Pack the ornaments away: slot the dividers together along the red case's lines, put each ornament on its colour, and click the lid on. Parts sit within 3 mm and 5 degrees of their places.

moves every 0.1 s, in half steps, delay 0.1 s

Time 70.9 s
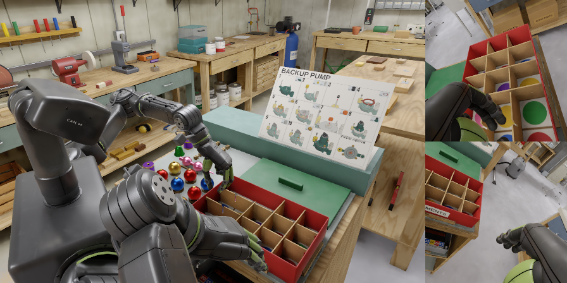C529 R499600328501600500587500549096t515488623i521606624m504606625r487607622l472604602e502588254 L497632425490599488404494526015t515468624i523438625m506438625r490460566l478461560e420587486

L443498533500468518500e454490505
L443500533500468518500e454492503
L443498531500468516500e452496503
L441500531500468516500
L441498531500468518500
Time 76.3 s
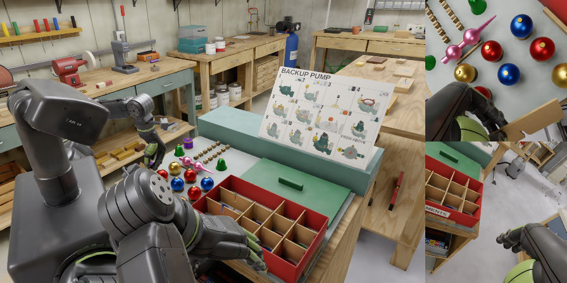C529 R499600328501600500587500549096t515488623i521606624m504606625r487607622l472604602e502588254 L443632454467585458446447435000t515460624i524447625m506446625r490460560l479460555e376597486

L551474475500534486500
L553484475500536486500
L553492475500534486500r500499498l500499498
L553494475502534484500
L551498475502534484500
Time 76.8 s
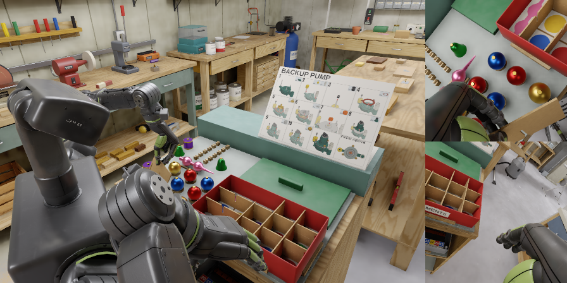C529 R499600328501600500587500549096t515488623i521606624m504606625r487607622l472604602e502588254 L455625448467589469423456454000t515460624i524447625m506446625r490459557l478459552e387589487

L551498477500534484500r500498499
L551498477500534484500
L551498477500534484500e534486499
L551498475500534484500
L551498475500534484500
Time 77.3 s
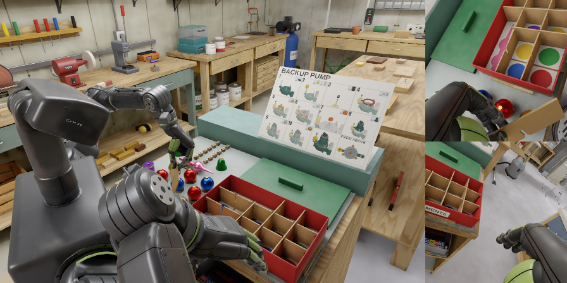C529 R499600328501600500587500549096t515488623i521606624m504606625r487607622l472604602e502588254 L469624442472594481407468481000t515460624i524447625m506446625r490457556l478458551e397585488

L549498477500534484500
L549498477502534484500
L549498477502532484500
L549500475500534484500
L549500477500534484500
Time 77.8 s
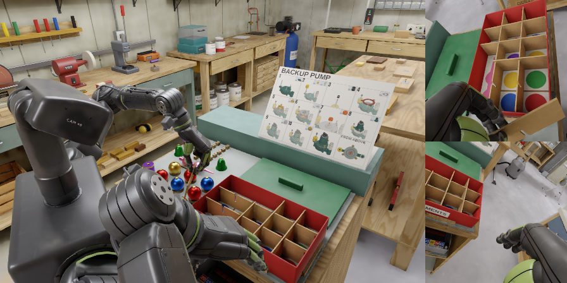C529 R499600328501600500587500549096t515488623i521606624m504606625r487607622l472604602e502588254 L483624436481598490402482512000t515460624i524447625m506446625r490457556l478458551e407584487

L549500477500534484500e536504497
L549500477500534484500e536502495
L549500477500534484500
L549502477500534484500
L546504479500532484500
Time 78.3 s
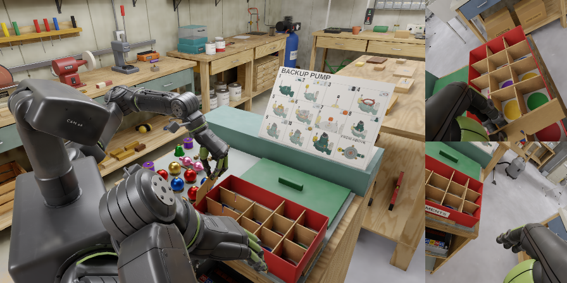C529 R499600328501600500587500549096t515488623i521606624m504606625r487607622l472604602e502588254 L497625430493600495410495542000t515460624i524447625m506446625r490457556l478458551e418585486

L540510481500528486500
L532514485500524488500
L518510492500514492500
L504504498
L498498500
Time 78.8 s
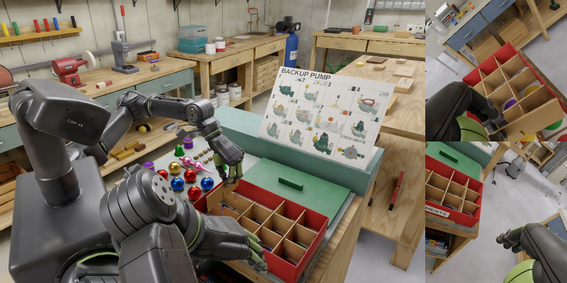C529 R499600328501600500587500549096t515488623i521606624m504606625r487607622l472604602e502588254 L508628425503600497422504562000t515460624i524447625m506446625r490457556l478458551e427590485

hold
hold
hold
L496498502
hold
hold
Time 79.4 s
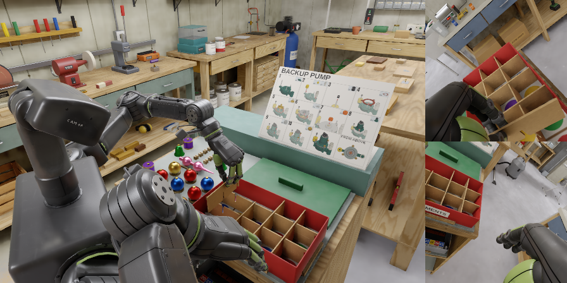C529 R499600328501600500587500549096t515488623i521606624m504606625r487607622l472604602e502588254 L508628425504600497422505562000t515460624i524447625m506446625r490457556l478458551e427590485

hold
L498496500496498502500
L500494500492496504500
L500496500490494504500
L502498500490494502500
L500506500492496502500
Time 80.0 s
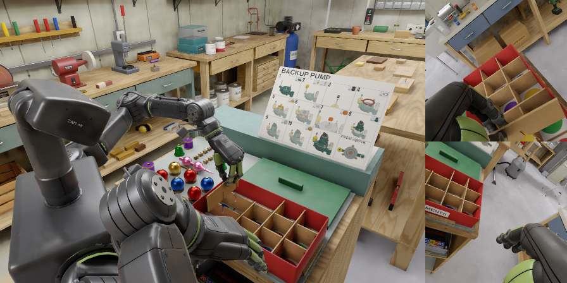C529 R499600328501600500587500549096t515488623i521606624m504606625r487607622l472604602e502588254 L508627425502600492420506560000t515460624i524447625m506446625r490457556l478458551e426590485

L498516500
L496524500e498506502
L498526500e498504502
L498528500
L496530498
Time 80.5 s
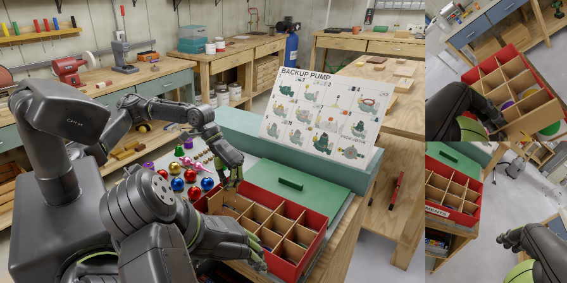C529 R499600328501600500587500549096t515488623i521606624m504606625r487607622l472604602e502588254 L508632425501599489419507558000t515460624i524447625m506446625r490457556l478458551e426592486

L496528498
L496528500
L498528500
L498526500
L498528500
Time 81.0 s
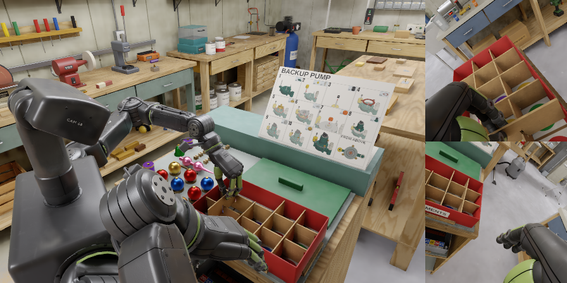C529 R499600328501600500587500549096t515488623i521606624m504606625r487607622l472604602e502588254 L508640424501599489419507558000t515460624i524447625m506446625r490457556l478458551e426596486

L498528502
L498524502
L498520500
hold
L498502500
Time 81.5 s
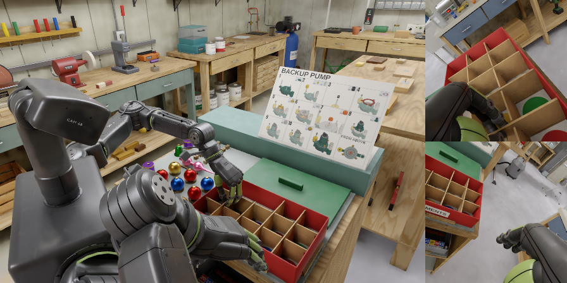C529 R499600328501600500587500549096t515488623i521606624m504606625r487607622l472604602e502588254 L508647424501599489419507558000t515460624i524447625m506446625r490457556l478458551e426599487

hold
hold
Lt500493497i499505498m500504498
Lt501500500i500501500m500501500
Lt500502500i500498500m500498500
Lt500504500i500495500m500495500
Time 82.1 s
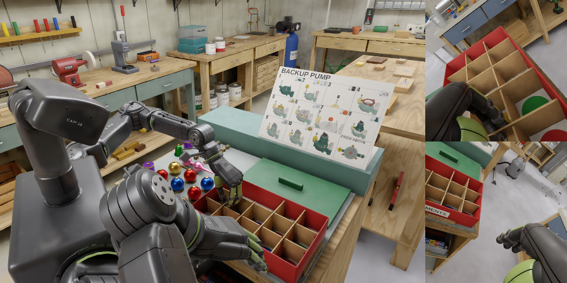C529 R499600328501600500587500549096t515488623i521606624m504606625r487607622l472604602e502588254 L508647424501599489419507558000t515461624i524447625m506446625r490457556l478458551e426600487

Lt500509500i501487500m500490500r500501502l500501501
L500498500t500509500i500490500r500504504l500500503
Lt500506500r500501505l500501503
Lr500501503l501502506
L498488500r500499505
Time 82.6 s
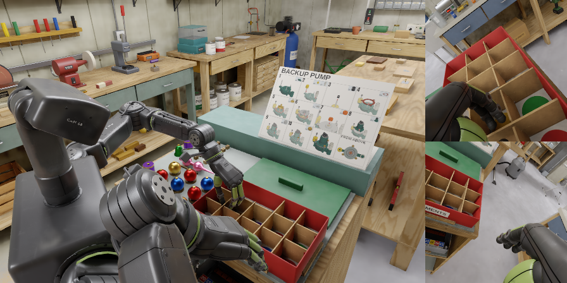C529 R499600328501600500587500549096t515488623i521606624m504606625r487607622l472604602e502588254 L508648424501599489419507558020t515471624i524435625m506436625r490459560l478459554e426600487

L498472500l500500503
L498458500l500500502e498476498
L498450502r500500502
L498458500
L498478500m501500500r500501501l501500501
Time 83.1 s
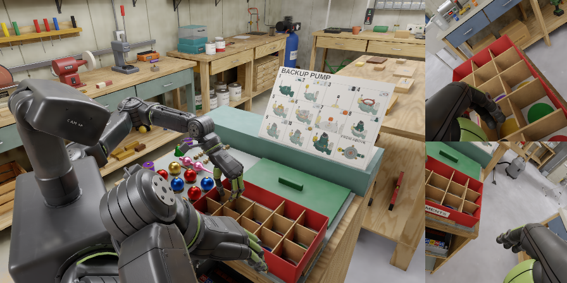C529 R499600328501600500587500549096t515488623i521606624m504606625r487607622l472604602e502588254 L508639424501599489419507558021t515471624i524435625m506436625r490459565l478461559e426596486

Lr500501501
hold
hold
hold
hold
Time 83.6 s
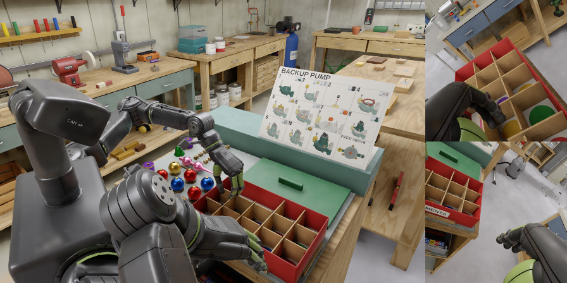C529 R499600328501600500587500549096t515488623i521606624m504606625r487607622l472604602e502588254 L508637424501599489419507558021t515471624i524435625m507436625r490460566l479461560e426595486

hold
Lt500504502i500494502m499503498
Lt500516503i498481503m498515486
Lt500530502i496469501m499522467
Lt501535498i493467497m501517460
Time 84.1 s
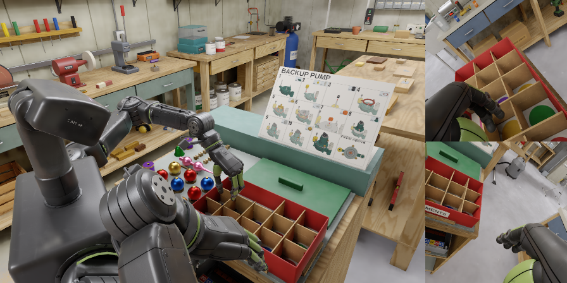C529 R499600328501600500587500549096t515488623i521606624m504606625r487607622l472604602e502588254 L508637424501599489419507558032t515481626i523423628m505446616r490460566l479461560e426595486

Lt500526496i494478495m501506469
Li495490497m501500484
Lm500500494
Li499499500m500499496
Lm500499497
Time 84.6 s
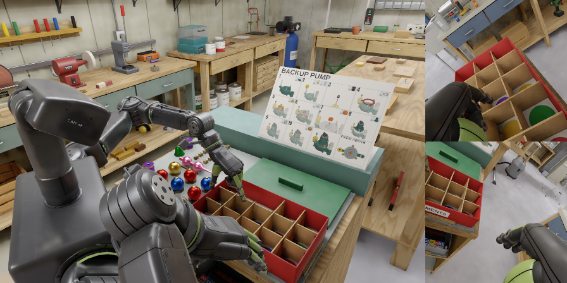C529 R499600328501600500587500549096t515488623i521606624m504606625r487607622l472604602e502588254 L508637424501599489419507558071t515512623i515395624m506458577r490460566l479461560e425595486

L496494502t500495502i500505502
L480480506502502500500t500488501i500512501
L456468511t500488501i500512501
L428472516502502502500t500489500i500512500
L408482522504504504500i500512500
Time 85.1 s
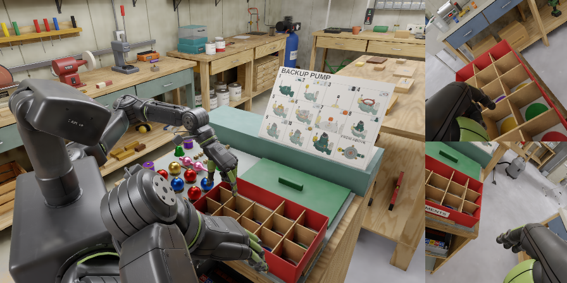C529 R499600328501600500587500549096t515488623i521606624m504606625r487607622l472604602e502588254 L501633426501599490420507559054t515501626i515407625m506456575r490460566l479461560e422594487

L397494526504504504500t500495499i500511500
L397502526504504504500t500490500i500505500e398510510
L401516524502504504500t500498500e400514502
L410532520502504504500t500493500i500506500m500500498r500500499l500500499
L442550515t500497500i500502500m500500499r499500500l500501500
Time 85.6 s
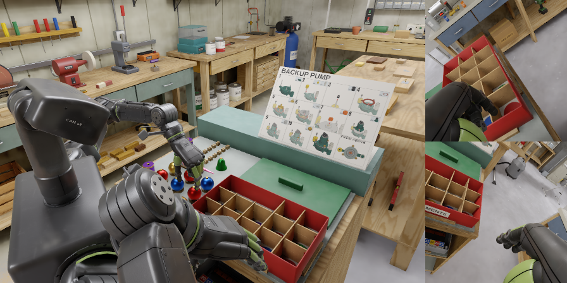C529 R499600328501600500587500549096t515488623i521606624m504606625r487607622l472604602e502588254 L475634433498600493421503562040t515492625i515418625m506457575r490460566l479461560e397596490

L474558507l500501500
L494538502i500501500m500500501l500500501
L500512500t500498500i500499500
L502500500
Lr501500500
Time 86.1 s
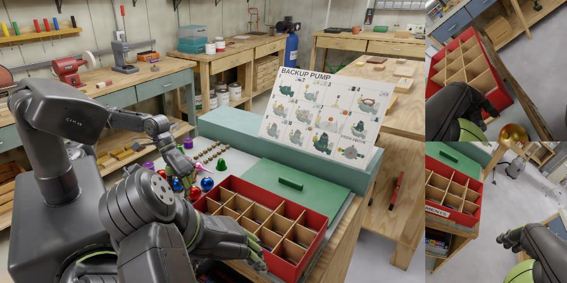C529 R499600328501600500587500549096t515488623i521606624m504606625r487607622l472604602e502588254 L469644434497600494422501562034t515487625i515421625m506456574r490460566l478461560e387601489

Ll500500499
hold
L502500500
hold
L502500500
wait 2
L500518502
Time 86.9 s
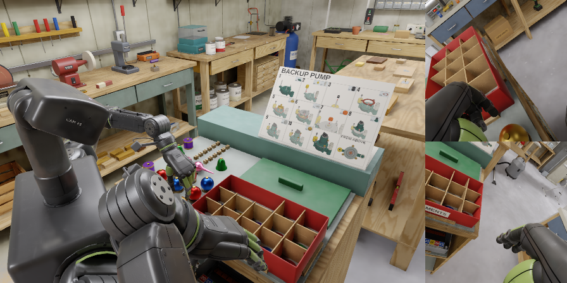C529 R499600328501600500587500549096t515488623i521606624m504606625r487607622l472604602e502588254 L470644434497600494422501562034t515487625i515420625m506456574r491460566l478461559e388601489

L500538502
L498540500
L500532500
L500518500
hold
